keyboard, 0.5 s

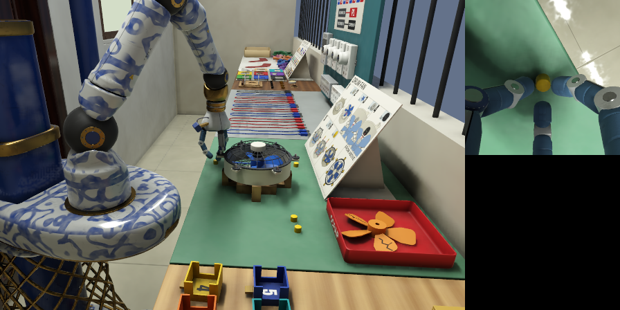R -49 424 1046, 0 100 0, -41 0 91, 19, tips 0 -18 147, 16 9 147, -15 9 147. Base. Camera 1256, 0 38 93, 100 -1 0

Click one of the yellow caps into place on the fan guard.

> f13 x4 thumb 0 3 0 index -3 -1 0 middle 3 -2 0
